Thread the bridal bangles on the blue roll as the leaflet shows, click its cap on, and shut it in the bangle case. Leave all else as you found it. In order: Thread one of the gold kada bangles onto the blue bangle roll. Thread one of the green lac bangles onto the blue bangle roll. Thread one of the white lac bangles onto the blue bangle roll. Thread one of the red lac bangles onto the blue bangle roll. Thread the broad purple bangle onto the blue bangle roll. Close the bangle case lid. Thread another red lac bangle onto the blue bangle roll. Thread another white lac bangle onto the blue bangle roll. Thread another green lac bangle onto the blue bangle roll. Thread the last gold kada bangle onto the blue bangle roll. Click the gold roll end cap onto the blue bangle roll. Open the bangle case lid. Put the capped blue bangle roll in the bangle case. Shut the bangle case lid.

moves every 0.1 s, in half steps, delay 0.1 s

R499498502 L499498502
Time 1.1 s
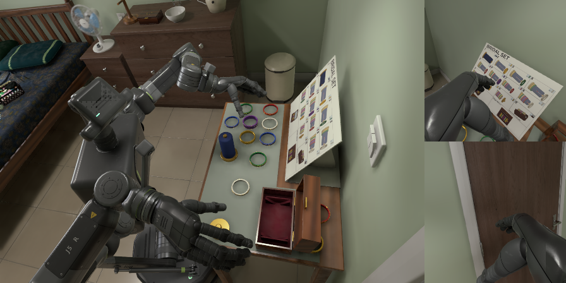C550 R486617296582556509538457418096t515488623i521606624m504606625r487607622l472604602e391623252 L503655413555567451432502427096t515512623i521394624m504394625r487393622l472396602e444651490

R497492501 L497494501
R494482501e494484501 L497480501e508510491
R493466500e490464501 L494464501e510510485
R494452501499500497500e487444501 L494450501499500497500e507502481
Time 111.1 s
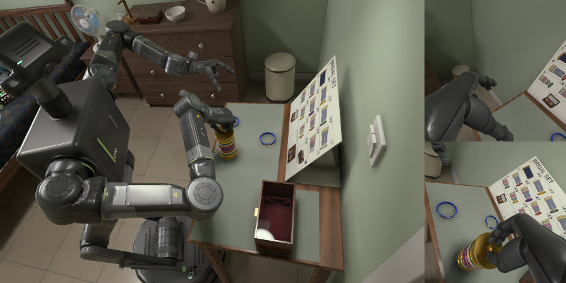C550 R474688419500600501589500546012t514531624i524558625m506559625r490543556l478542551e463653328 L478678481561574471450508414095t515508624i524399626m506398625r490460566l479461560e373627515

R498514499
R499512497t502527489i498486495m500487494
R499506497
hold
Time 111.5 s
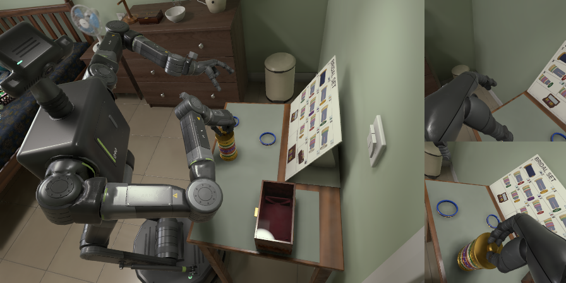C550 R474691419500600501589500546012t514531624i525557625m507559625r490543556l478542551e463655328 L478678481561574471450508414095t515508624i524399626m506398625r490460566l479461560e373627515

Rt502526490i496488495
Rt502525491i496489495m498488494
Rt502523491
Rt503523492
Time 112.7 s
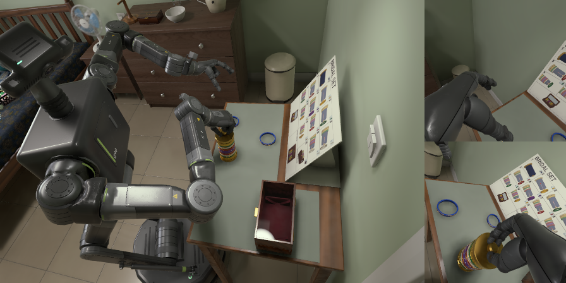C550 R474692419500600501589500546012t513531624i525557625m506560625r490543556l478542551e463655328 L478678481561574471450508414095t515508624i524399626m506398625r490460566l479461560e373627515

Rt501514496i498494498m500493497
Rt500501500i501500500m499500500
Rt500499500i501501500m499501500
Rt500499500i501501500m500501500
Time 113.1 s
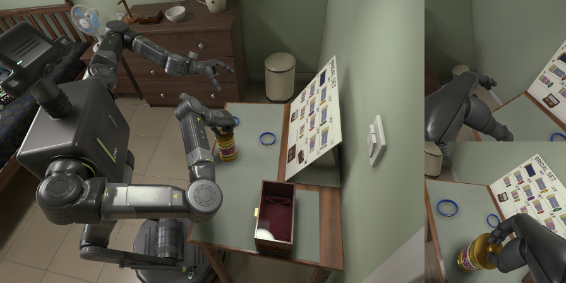C550 R474692419500600501589500546015t513529624i525558625m506561625r490543556l478542551e463655328 L478678481561574471450508414095t515508624i524399626m506398625r490460566l479461560e373627515

Rt500499499i500502499m500502499
Rt500499500i500503500m500503500
R498490499499502497500t501493500i500510500m500508500r500498504l501498502
R498474499501506494500t502487500i500515501m500513501r500499503l501497503
R500464486504510486500t502484500i499518500m500516500r500498507l500498505
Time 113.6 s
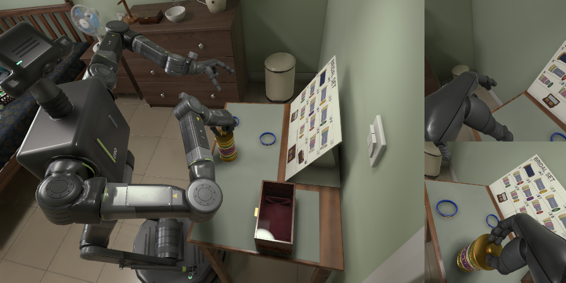C550 R474690419501600501589499546027t513524624i525565625m506567625r490542558l479540552e463655328 L478678481561574471450508414095t515508624i524399626m506398625r490460566l479461560e373627515

R505462463507516478500t501484500i499518500m500517500l500499504e507488478
R511480434508520472500t501484500i499518500m500517500r500500504e505492454
R520502408509522470500t500486500i500516500m500516500r500500502l501500502
R523522392509524470500t500492500i500510500r500500502
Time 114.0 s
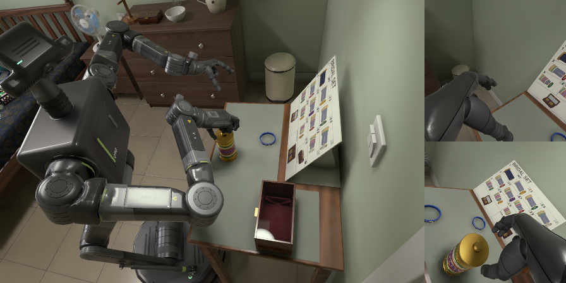C550 R476685411516599505592483535071t515503624i524589626m506589626r490541564l478539557e464653324 L478678481561574471450507414095t515508624i524399626m506398625r490460566l479461560e373627515

R526528384510524469500l500500502
R525528388510524469500e476520407
R525528388509524468500r500499501e470516408
R525530388509524468500e465516412
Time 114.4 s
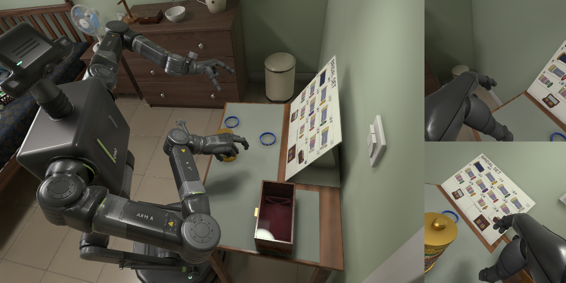C550 R482690389538592508591462518084t515497624i524596626m506596626r490541565l478539559e460657305 L478678481561574471450508414095t515508624i524399626m506398625r490460566l479461560e373627515

R526530387509524468500e458518412
R526530387510524469500e455516417
R526528387510524469500e454512424
R525528393509524470500e454510434
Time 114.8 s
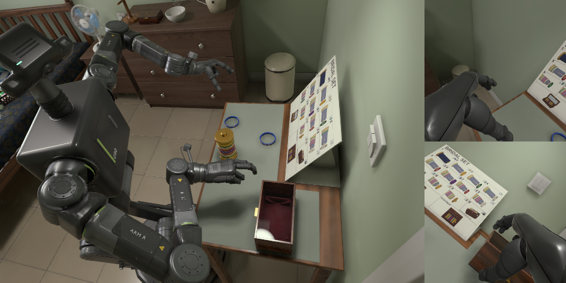C550 R488695367558582506582442501084t515498624i524596626m506597626r490540566l478539559e453660288 L478678481561574471450508414095t515508624i524399626m506398625r490460566l479461560e373627515

R526528398509522470500e457508445
R521524414507518474500
R516518437504514482500
R509510463502508489500
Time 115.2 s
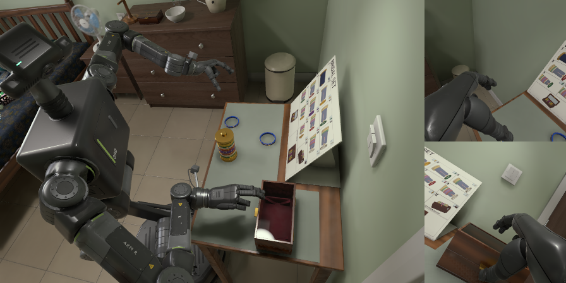C550 R493700349572569502569429487084t515498624i524596626m506597626r490540566l478539559e444662276 L478678481561574471450508414095t515508624i524399626m506398625r490460566l479461560e373627515

hold
hold
hold
hold
R501498498
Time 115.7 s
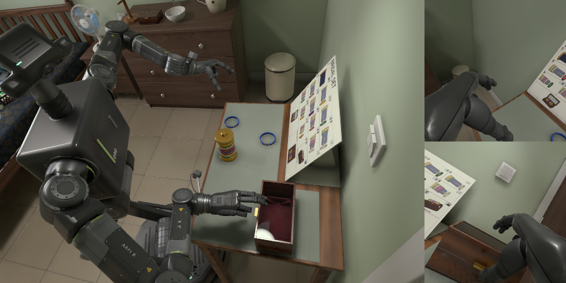C550 R494701346574567500566426485084t515498624i524596626m506597626r490540566l478539559e442663274 L478678481561574471450508414095t515508624i524399626m506398625r490460566l479461560e373627515

hold
R504498498
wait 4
Rt500499500i499501500r500500501
Rt500496500i498505500m500503500r500498512l501499504
Rt500493499i498507499m499507500r498513541l501501526
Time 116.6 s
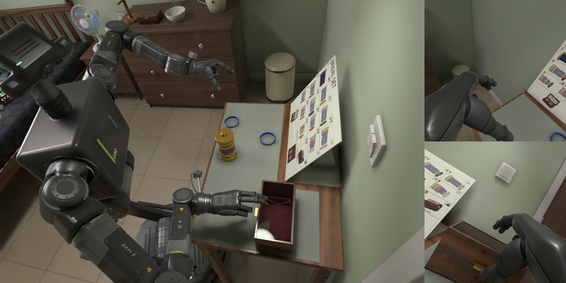C550 R495701346574567500566427485084t515497624i524596626m506597626r490540566l478539559e442662274 L478678481561574471450508414095t515508624i524399626m506398625r490460566l479461560e373627515

Rt500492499i498507499m498508500r497546553l497524546
Rm498507500r497564539l492559539
Rr499552513l492562515
Rr501521500l496536497
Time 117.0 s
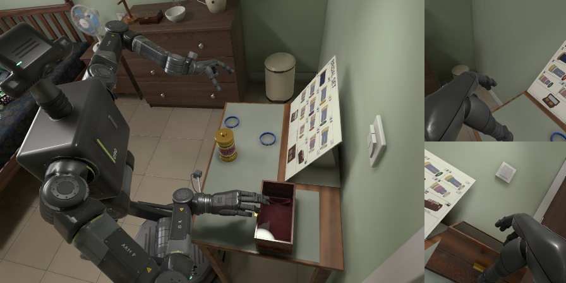C550 R495701346574567500566427485096t515489623i522605624m505604626r488567618l477550600e442662274 L478678481561574471450508414095t515508624i524399626m506398625r490460566l479461560e373627515

Rr500509498l500514493
hold
Rr500504499
hold
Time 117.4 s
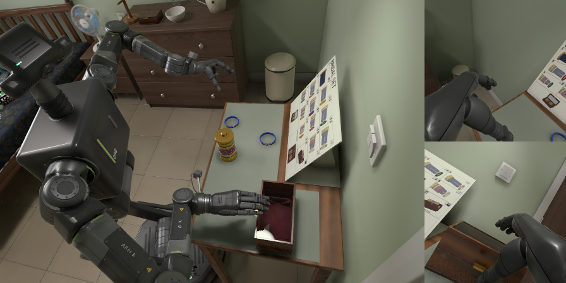C550 R495701346574567500566427485096t515488623i521606624m504607626r487606622l472601604e442662274 L478678481561574471450508414095t515508624i524399626m506398625r490460566l479461560e373627515

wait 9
R498504499t500507501i500494501m500497499r500497500l499496502
R498508499t500509501i500491501m500491499r500492500
R501510498t500508501m500490500r500495500
R501508498i500496500m500494500r500495500
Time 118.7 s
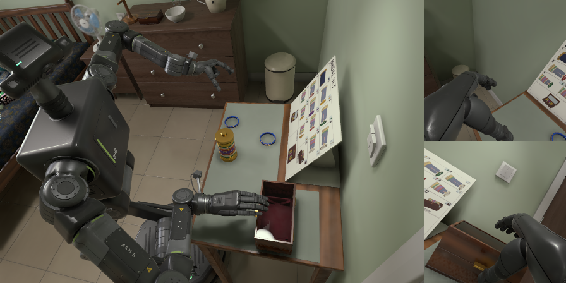C550 R494702346574567500566427485092t515494624i521599625m504603625r488603622l472596607e442663274 L478678481561574471450508414095t515508624i524399626m506398625r490460566l479461560e373627515

R501508498t500504501m500499501r500496500l500502499
R501508498t500501500m500499500
R501510498
R501510498
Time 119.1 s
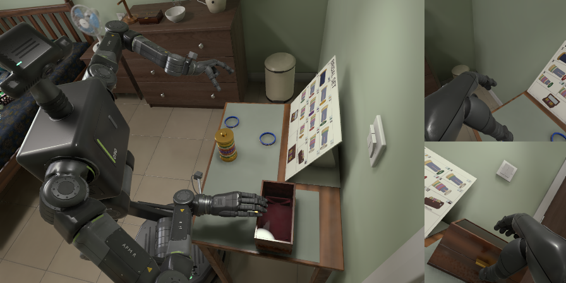C550 R495703346574567500566426485082t515499625i521596625m504597626r488597622l473594607e442664275 L478678481561574471450508414095t515508624i524399626m506398625r490460566l479461560e373627515

R502510497t500499500
R508510495
R521516492e505496503
R537518490502500501500e508492505
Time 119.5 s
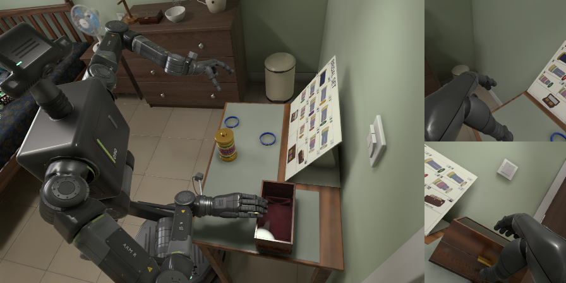C550 R495706346574567500566427485083t515498624i521596625m504596625r488597622l473594607e442664275 L478678481561574471450508414095t515508624i524399626m506398625r490460566l479461560e373627515

R543514487501500506500
R542502489504500512500
R534486488507500523500
R524472492508500533500
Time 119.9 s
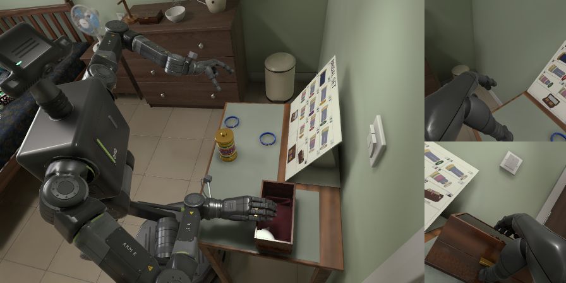C550 R503708344572570501569429484083t515498625i521596625m504596625r488597622l473594607e443662275 L478678481561574471450508414095t515508624i524399626m506398625r490460566l479461560e373627515

R524464492509500539500
R526468493509500541500t500503500e512448481
R527470491509500541500t500504500e512446484
R529472492511500540500e512448489
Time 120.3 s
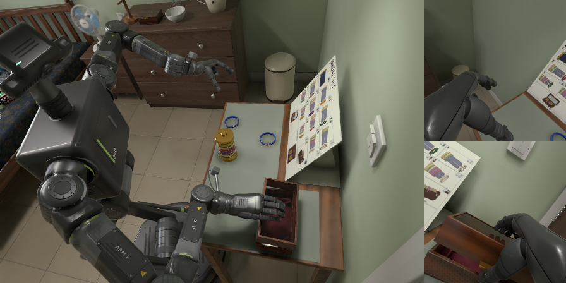C550 R506704343556583504582446481086t515495624i521595625m504596625r488597622l473594607e444654271 L478678481561574471450508414095t515508624i524399626m506398625r490460566l479461560e373627515

R529472492511500540500t500504501
R530474490509500541500t500504501
R530474490511500542500t500504501
R532478490509500541500
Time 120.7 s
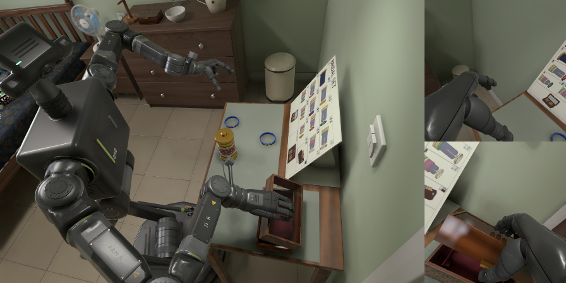C550 R511700342531594510593471478084t515497624i521595625m504596625r488597622l473595607e446644269 L478678481561574471450508414095t515508624i524399626m506398625r490460566l479461560e373627515

R532482490511500540500
R534482491510500537500
R537476490508500529500
R542470489504500517500
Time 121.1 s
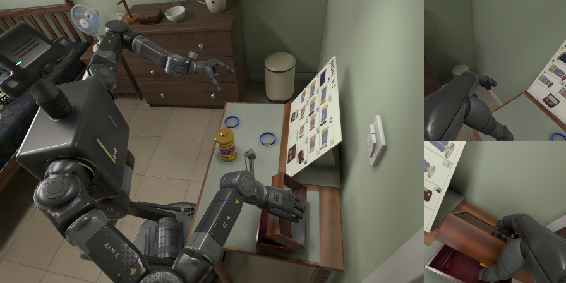C550 R516696340502598517597502477082t515498624i521595625m504596625r488597622l473595607e449639270 L478678481561574471450508414095t515508624i524399626m506398625r490460566l479461560e373627515

R549468486
R555468485t500501500
R549480486t500499500e514486516
R541494488t500498500
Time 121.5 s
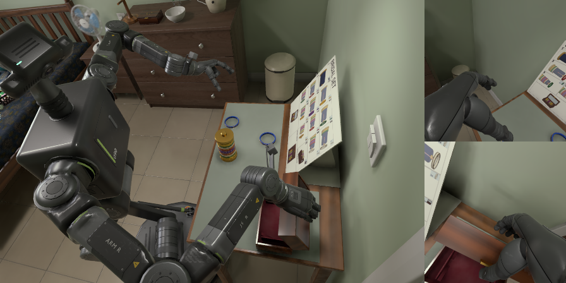C550 R526690338494598519597510477080t515500625i521595625m504596625r488597622l473595607e453636274 L478678481561574471450508414095t515508624i524399626m506398625r490460566l479461560e373627515

R530516490
R520530494
R513536494
R510532495
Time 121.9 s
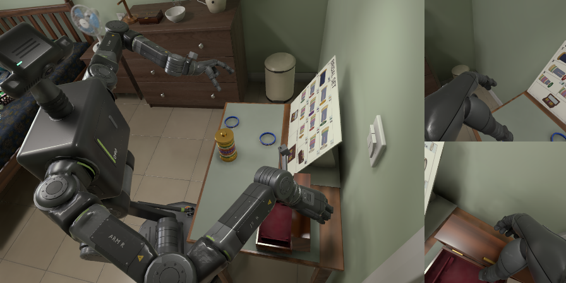C550 R533692337494598519597510478082t515498625i521595625m504596625r488597622l473595607e455636277 L478678481561574471450508414095t515508624i524399626m506398625r490460566l479461560e373627515

R507518497
Rl499502499
hold
Rl499503499
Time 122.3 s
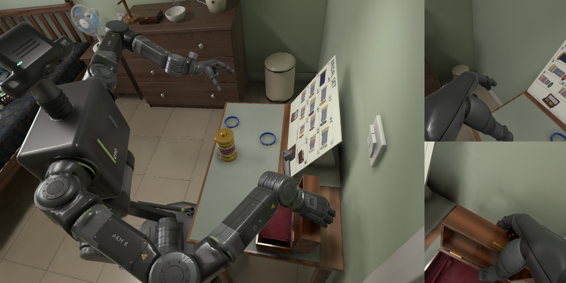C550 R534696336494598519597510477082t515498625i521595625m504596625r488597622l473595607e455638278 L479678481561574471450508414095t515508624i524399626m506398625r490460566l479461560e373627515

hold
hold
hold
R497498498
hold
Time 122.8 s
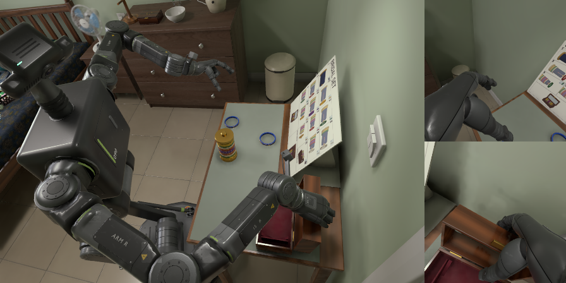C550 R534696336494598519597510477082t515498625i521595625m504596625r488597622l472598606e455638278 L478678481561574471450508414095t515508624i524399626m506398625r490460566l479461560e373627515

R497498498
hold
Rl500499500
hold
R501490498t500495500i500505500m500504500r500504500l500503499
R504476498l500503498
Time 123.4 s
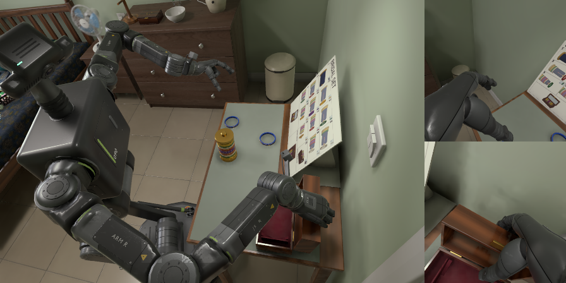C550 R534696336494598519597510478082t515498625i521595625m504596625r488597622l473596606e455638278 L478678481561574471450508414095t515508624i524399626m506398625r490460566l479461560e373627515

R507452497l500504498
R506428499l499504498
R498422515497496498500m500501500l499503498e508462505
R487436544493488493500e514468516
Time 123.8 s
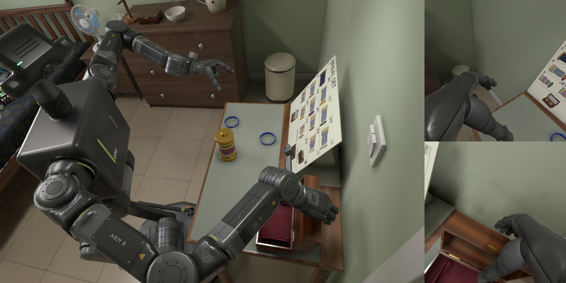C550 R535688336494598519597510477092t515493625i521601625m504600625r488600622l473598605e455635278 L479678481561574471450508414095t515508624i524399626m506398625r490460566l479461560e373627515

R474464576486480489500e520478529
R467488597481474486500e524492541
R464504610477472483500e528500553
R465510613478472482500e530502561
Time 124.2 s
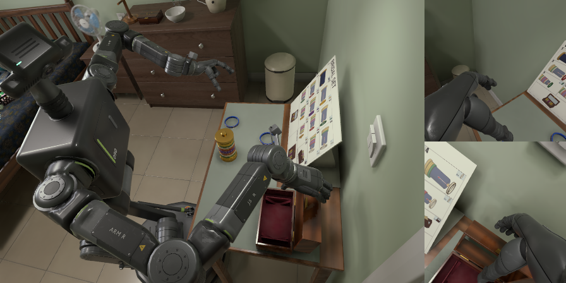C550 R531680348499599510599502488092t515493625i521601625m504600625r488600622l473597606e459630283 L478678481561574471450508414095t515508624i524399626m506398625r490460566l479461560e373627515

R463512611478472482500e530500569
R461510610478470482500e529500575
R461510610478470482500e525500580
R462510609477470483500
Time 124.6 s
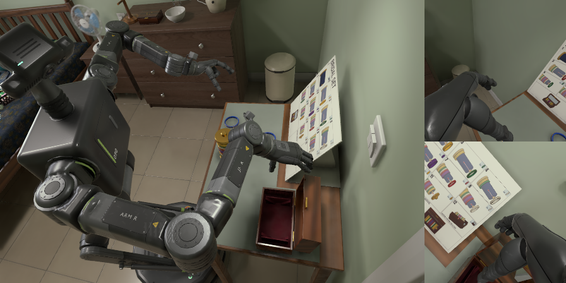C550 R526682367509600498599491505092t515493625i521601625m504600625r488600622l473597606e465630296 L478678481561574471450507414095t515508624i524399626m506398625r490460566l479461560e373627515

R458510604477470483500
R453508598480470483500
R442506589480470483500e509498576
R434502579478472482500e506490570
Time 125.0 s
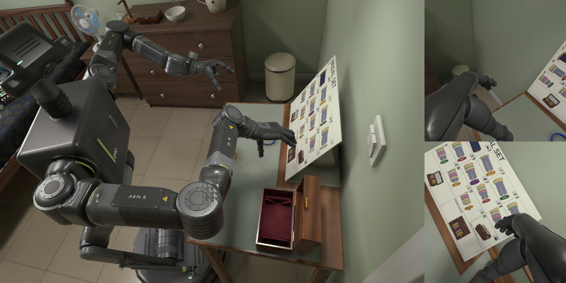C550 R517684391525596485593481530092t515493625i521601625m504600625r488600622l473597606e468631312 L478678481561574471450508414095t515508624i524399626m506398625r490460566l479461560e373627515

R421498569478470482500e503486566
R412496558478470482500e501488559
R402494547477470483500e498488556
R395492540477472483500e496484559
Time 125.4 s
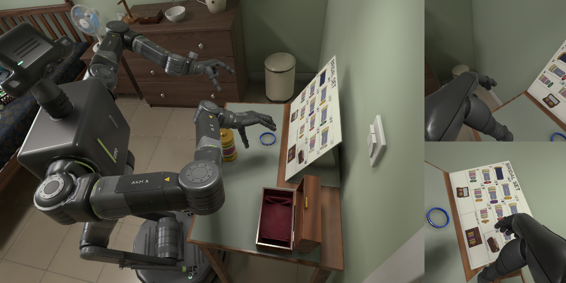C550 R503685405540589478582476551092t515493625i521601625m504600625r488600622l473597606e469629325 L478678481561574471450507414095t515508624i524399626m506398625r490460566l479461560e373627515

R389490534479472484500e494484558
R387490533477472483500e491502563
R385492532477470483500e488532561
R385492532477470483500e484562556
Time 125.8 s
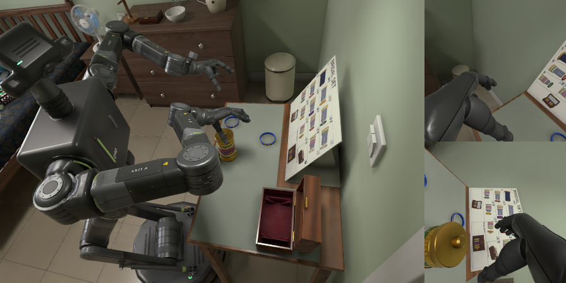C550 R483683412555580474568476570092t515493625i521601625m504600625r488600622l473597606e468627335 L478678481561574471450508414095t515508624i524399626m506398625r490460566l479461560e373627515

R387492530477470483500e477574559
R389490530478472482500e470576564
R400502527478472482500e467570560
R420518523478472482500e469564546
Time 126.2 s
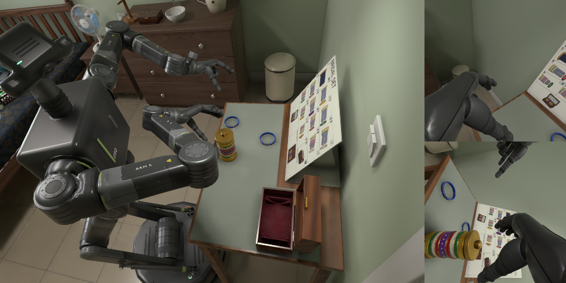C550 R464681418567570475552480583092t515493625i521601625m504600625r488600622l473597606e464640347 L478678481561574471450508414095t515508624i524399626m506398625r490460566l479461560e373627515

R448548515477470483500e473566521
R478576505477470483500e477576488
R502594497479472484500e478584463
R514602492479474484500e478586448
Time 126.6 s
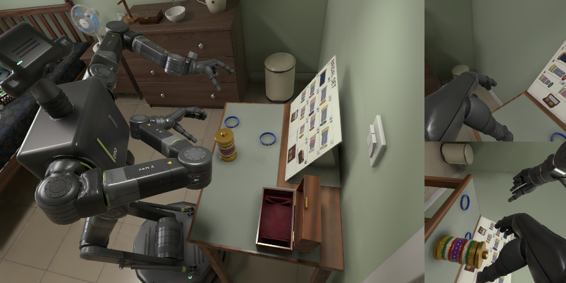C550 R450686422579558480532488594092t515493625i521601625m504600625r488600622l473598606e458653351 L478678481561574471450508414095t515508624i524399626m506398625r490460566l479461560e373627515

R514588492482478487500e477576450
R510562495489482491500e478558460
R505536496494488494500e485536474
R504516498e493516489
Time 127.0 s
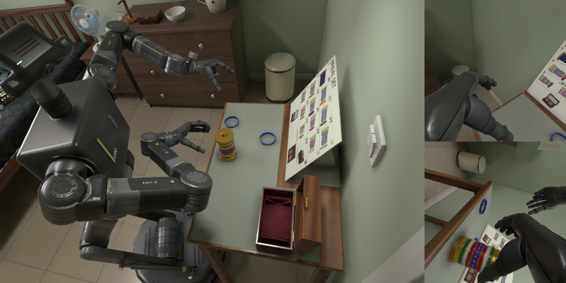C550 R452705422588546488514499599092t515493625i521601625m504600625r488600622l473598606e454668342 L478678481561574471450508414095t515508624i524399626m506398625r490460566l479461560e373627515

R501504498
hold
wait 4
R503498499
hold
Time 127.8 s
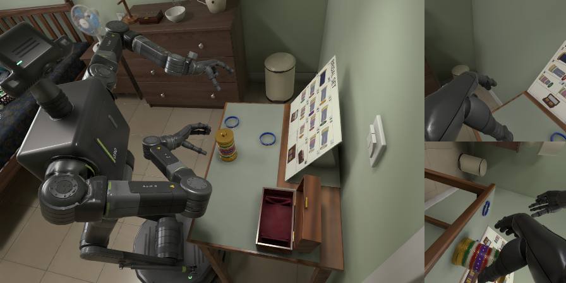C550 R453707422589545489512500599092t515493625i521601625m504600625r488600622l473598606e453670340 L478678481561574471450508414095t515508624i524399626m506398625r490460566l479461560e373627515

hold
hold
R513502494e496510488
R529508492e492522471
R547518489e487532457
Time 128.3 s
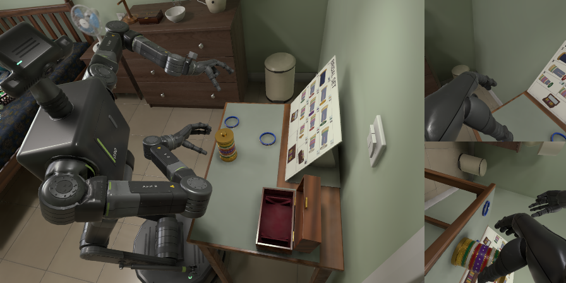C550 R454707422589545490512500599092t515493625i521601625m504600625r488600622l473598605e453670339 L478678481561574471450508414095t515508624i524399626m506398625r490460566l479461560e373627515

R557522488e492524457
R560518488
R554510489
R546504491
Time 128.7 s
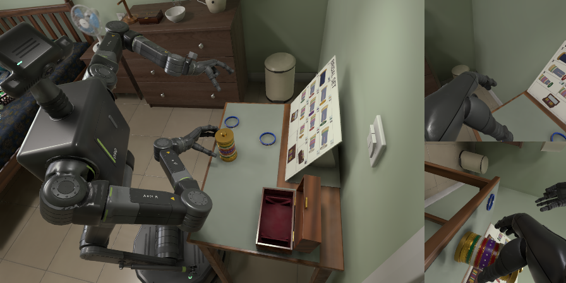C550 R462711420588545489512500599092t515493625i521601625m504600625r488600622l473599605e452674331 L478678481561574471450508414095t515508624i524399626m506398625r490460566l479461560e373627515

R535504493
R520502494
hold
R501498498
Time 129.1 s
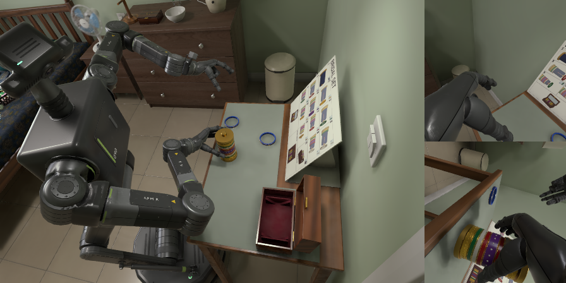C550 R471712419589545489512500599092t515493625i521601625m504600625r488600622l473599605e453673328 L478678481561574471450508414095t515508624i524399626m506398625r490460566l479461560e373627515

hold
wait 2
Rt500502500i500497500m500497500r500497500l500497501
Rt500507500i500491500m500491500r500492500l500492503
Rt500511500i500488500m500488500r500488500l500488503
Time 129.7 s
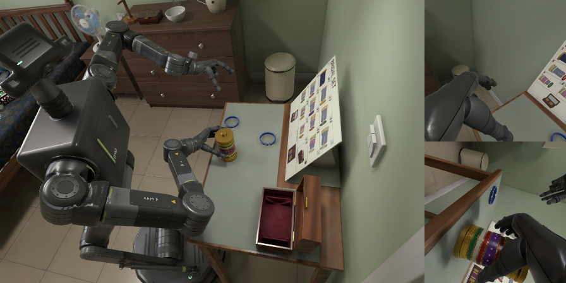C550 R471712419589545489512500599091t515494625i521599625m504600625r488600622l473598606e454672328 L478678481561574471450508414095t515508624i524399626m506398625r490460566l479461560e373627515

Rt500510500i500488500m500488500r500488500l499488501
Rt500510499i500488500m500488500r500488500l499502499
Rt500510500i500490500m500489500r500489500
Rt500504500i500498500m500499500r500495500l499502500
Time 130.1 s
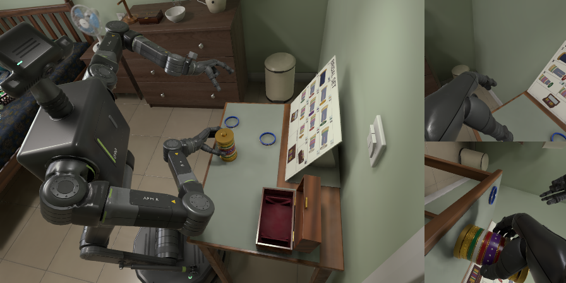C550 R471712419589545489512500599067t515504625i521586625m504587625r488587622l473583610e454672328 L478678481561574471450508414095t515508624i524399626m506398625r490460566l479461560e373627515

Rt501520499i499492499m500498499
Rt502535495i499485498m500494498r500497500
Rt502538494i499481498m500490498r500496499
R501494498t502539492i500478497m500486498l500499500
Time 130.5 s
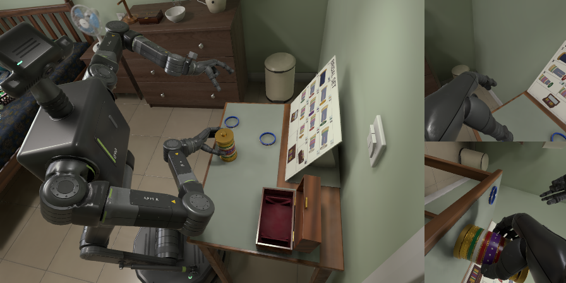C550 R471712419589545489512500599062t515507624i521584625m504585625r488582622l472586610e454672328 L478678481561574471450508414095t515508624i524399626m506398625r490460566l479461560e373627515

R501482498i500477497r500495499
R502466497502502501500
R505456484507506504500l500499500e511484490
R509454470515512507500
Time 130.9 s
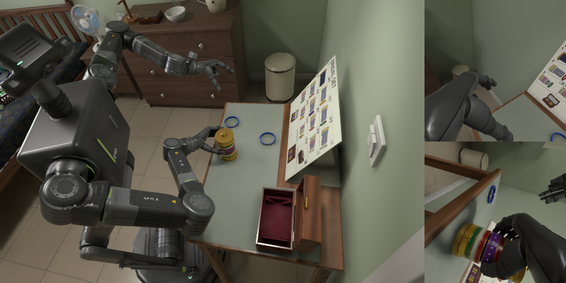C550 R471710419588546489512500599061t517508625i521584625m504585625r487581621l472585610e454672328 L478678481561574471450508414095t515508624i524399626m506398625r490460566l479461560e373627515

R515466453523518512500
R521478444528520515500t499538492l500499500
R521486440528522515500
R521486440528524515500e488508443
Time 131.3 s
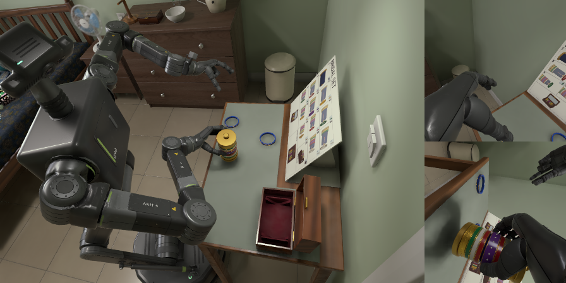C550 R474703411583554487523488597061t517508625i521584625m504585625r487581621l473584610e455671320 L478678481561574471450508414095t515508624i524399626m506398625r490460566l479461560e373627515

R521486440528524515500e487506445
R523488441530524516500t498538492e487504442
R522488438530524516500
R521486440530522516500
